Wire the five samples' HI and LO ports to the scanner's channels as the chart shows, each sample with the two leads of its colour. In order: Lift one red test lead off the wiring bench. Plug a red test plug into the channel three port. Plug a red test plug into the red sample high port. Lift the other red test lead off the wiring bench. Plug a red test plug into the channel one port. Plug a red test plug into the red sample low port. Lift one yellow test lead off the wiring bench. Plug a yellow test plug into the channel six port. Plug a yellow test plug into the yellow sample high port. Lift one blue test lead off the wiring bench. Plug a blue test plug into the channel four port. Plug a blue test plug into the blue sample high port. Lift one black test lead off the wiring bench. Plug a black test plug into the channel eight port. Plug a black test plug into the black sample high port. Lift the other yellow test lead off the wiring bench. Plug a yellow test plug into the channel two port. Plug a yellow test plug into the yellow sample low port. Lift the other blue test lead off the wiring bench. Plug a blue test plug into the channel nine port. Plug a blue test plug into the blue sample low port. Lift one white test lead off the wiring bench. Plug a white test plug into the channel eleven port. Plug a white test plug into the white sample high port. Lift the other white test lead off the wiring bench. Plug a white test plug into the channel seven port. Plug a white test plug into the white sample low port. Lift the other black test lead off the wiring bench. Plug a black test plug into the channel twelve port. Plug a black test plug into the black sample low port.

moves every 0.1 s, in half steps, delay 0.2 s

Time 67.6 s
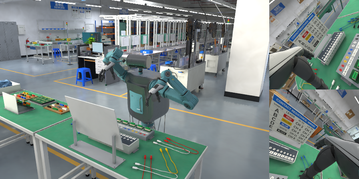C517 R443606650500600500419500441096t515488623i521606624m504606625e438580730 L529638611500600500580500559096t515512623i521394624m504394625e599641622

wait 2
R500502500 L500502500
Re498492502 Le507494507
Re496486503 Le511490511
R500500500e496484503 Le514486516
Re494484503 L500502500e516486518
R498504500e495480505 Le516484518
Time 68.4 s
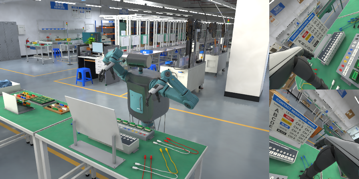C517 R443606650500600500419500441096t515488623i521606624m504606625e438579730 L529638611500600500581500559096t515512623i521394624m504394625e601640623

Re495476505 Le518480520
R500502500e495476505 Le519478523
Re496474503 Le519476523
Re496476503 Le517476522
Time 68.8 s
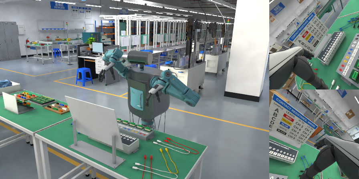C517 R443606650500600500419500441096t515488623i521606624m504606625e437575731 L529639611500600500581500559096t515512623i521394624m504394625e604636627

Re496476503 Le517476522
Re496476503 Le517474522
Re496474503 Le515472522
Re498472504 Le515470522
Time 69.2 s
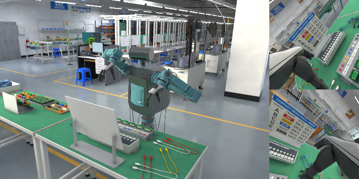C517 R443606650500600500419500441096t515488623i521606624m504606625e436569732 L529639611500600500581500559096t515512623i521394624m504394625e608631632

Re498472504 Le516468520
Re498474502 L500500498e514468520
R500498500e498476502 Le512470518
Re498480502 Le510474513
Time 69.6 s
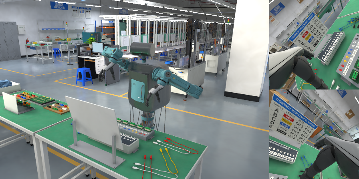C517 R443606650500600500419500441096t515488623i521606624m504606625e436563733 L529639611500600500581500559096t515512623i521394624m504394625e611625636

Re500484500 Le509480511
Re500488500 L500498500e505486507
R500498500e500490500 Le503490504
hold
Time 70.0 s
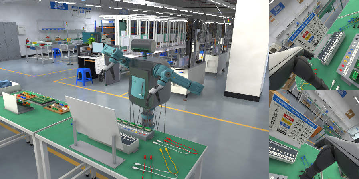C517 R443606650500600500419500441096t515488623i521606624m504606625e435559733 L529639610500600500581500559096t515512623i521394624m504394625e613619639

hold
hold
L500498500
hold
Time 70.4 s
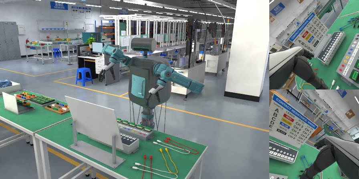C517 R443606650500600500419500441096t515488623i521606624m504606625e435558733 L529639610500600500581500559096t515512623i521394624m504394625e614618640

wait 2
Ri499500500m500495500
Ri497500500m500471496
Ri495500500m501447477
Ri495500500m502447460
Rm502468455
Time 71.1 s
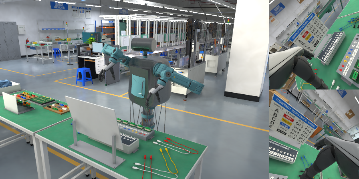C517 R443606650500600500419500441096t515488623i520606624m504597625e435558733 L529638610500600500581500559096t515512623i521394624m504394625e614618640

Rm501489471
Rm500499489
Rm500500497
hold
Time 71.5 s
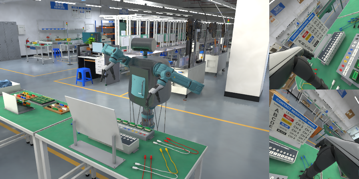C517 R443606650500600500419500441072t515488623i515605624m506544578e435558733 L529638610500600500581500559096t515512623i521394624m504394625e614618640

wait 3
Li499500500m500505500
Li497500500m500529496
Li496500500m501553477
Li495500500m502553460
Lm501531455
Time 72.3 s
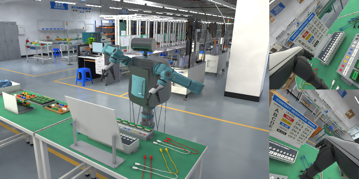C517 R443606650500600500419500441072t515488623i515605624m506544575e435558733 L529638610500600500581500559096t515512623i520394624m504403625e614618640

Lm501511471
hold
hold
hold
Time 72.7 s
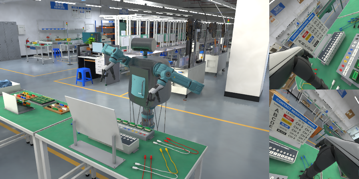C517 R443606650500600500419500441072t515488623i515605624m506544575e435558733 L529638610500600500581500559072t515512623i515395624m506456578e614618640

hold
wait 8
Le492512499
Le484532498
Le476546497
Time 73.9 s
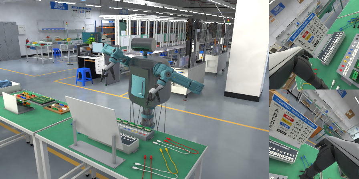C517 R443606650500600500419500441072t515488623i515605624m506544575e435558733 L529638610500600500581500559072t515512623i515395624m506456575e614618640

L500500500e472548497
Le468548498
Le466548498
Le462548497
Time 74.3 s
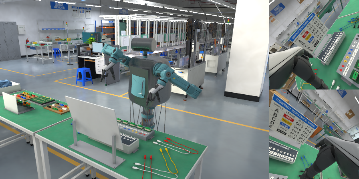C517 R443606650500600500419500441072t515488623i515605624m506544575e435558733 L529638610500600500581500559072t515512623i515395624m506456575e610626639

Le458548497
Le454548496
Rt500502501i500494502 L498500500t500499501i500506502e452544496
R493512505500498500500t500507502i500487502 L482502496494506497500t500493502i500513502e463522487
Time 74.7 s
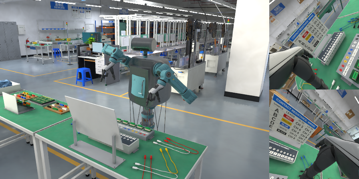C517 R443606650500600500419500441072t515488623i515605624m506544575e435558733 L529638610500600500581500559072t515512623i515395624m506456575e602636639

R485528510500494500500t500512501i500484498 L463502489489512495500t500488501i500516501e479492473
R476544517500494500500t500512501i500488496 L433506484485514494500t500487501i500512500
R474552519500494500500t500510500i500491489 L410508479485514494500t500490500i500509499
R471558521i500490484 L398510479485512494500i500511500
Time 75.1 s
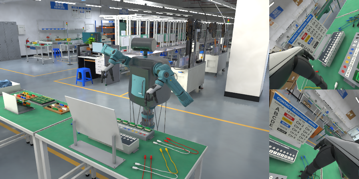C517 R442608651500600500421500439059t515493624i515592626m506544575e433559734 L525639609502600496583501556060t515507624i515407626m506456575e594641636

R471558521500496498500i501490487 L396510481486512496500t500496498i500512500e450444433
R469558522500496498500t500500497i501490493 L395512487486512498500t500492499i500512500e428470447
R469556520500496500500t500504493i501490499 L394514493488510499500t500489500i500512500e412492459
R471558521500496500500t501510485 L393514499488510499500t500488500i500505500
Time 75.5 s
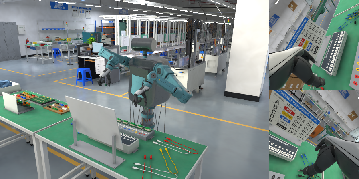C517 R436621656500600500423500436041t515504625i516577608m506544575e427564739 L503641604506599484588502547040t515495624i515423625m506457575e587629622

R471558521500496500500t501511484i501495500 L393514505486512498500t500489500i500505500
R469556520500496500500t501510488i501496500 L391516515486512496500t500490500
R471556521500496500500t500509495 L394516523486514496500t500501500
R471558521500496500500t501510498e481524522 L399518536486514496500t501491498i501512497m500500498
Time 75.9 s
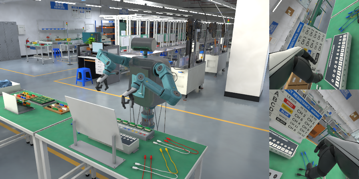C517 R429633660500600500425500434025t516515610i517568608m506544575e421571743 L481644604508596474592503540023t515481624i515431625m506457575e566631616

R471558521500496500500t500505499i500498499m500500499 L404520547484514496500t500497500i499500500m500500499
R471556521500496500500t500504498i501493497m500500498 L414522562482516496500t500496500i499498500
R471556521500496500500t500501500i499500500m500500499 L426522576480518496500t500498500i500499500
R475546519500494500500t501503501 L447522588479520493500t501487497i502513496m500500498
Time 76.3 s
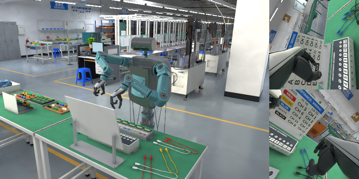C517 R423646664500600500427500432014t517525606i518565608m506544574e417576747 L460648611509593464595503531014t516475624i515436625m506457573e544635618

R482534514500494500500t501503500i500499500 L469520593477520491500t500501500i500499500m500500501
R491518507500496500500t501502500i500501500m500500501 L487514571479518493500t499502501i499494502m500500501
R498506502t500501500i500501500 L497506542485516494500
L500502516492510497500
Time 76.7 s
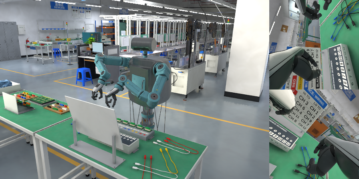C517 R418655668500600500430500429010t517528606i518563607m506544573e414582751 L450652628508585448599501517008t516470623i516439624m506457573e530638625

Li500499500
L500502500500500500500
hold
hold
hold
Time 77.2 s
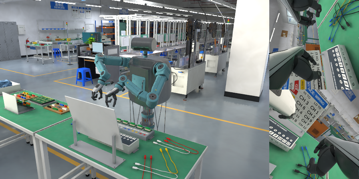C517 R418655668500600500430500429011t517529607i518565608m506544574e414583752 L450652631506582443599500511015t515474624i515433626m506457574e529638626

B499502502
B496508510
B490517523
B484527536
R506498497 B478537548
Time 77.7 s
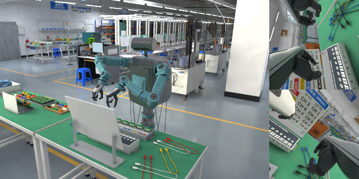C517 R421655665500600500431500427011t517529607i518565608m506544574e415583750 L454652629508582443599500513015t515474624i515433626m506457574e531638625

B474544558
B470549566
B467552571
B466554573
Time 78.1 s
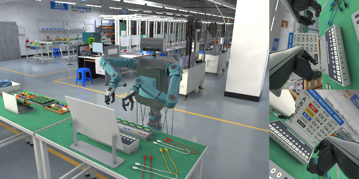C517 R447655645500600500441500419011t517529607i518565608m506544574e430583727 L484652614515582445597500526015t515474624i515433626m506457574e563638620

B466554573
B467553571
B470549566
B474543558
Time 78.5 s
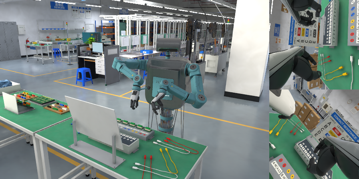C517 R496655620500600501461500408011t517529607i518565608m506544574e461583697 L539652598526582450589500547015t515474624i515433626m506457574e614638622

B478536548
B484527537
B490518525
B496508512
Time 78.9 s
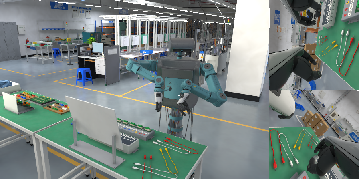C517 R543655608499600500479500402011t517529607i518565608m506544574e491583677 L589652595535582456578500563015t515474624i515433626m506457574e655638631

hold
hold
hold
hold
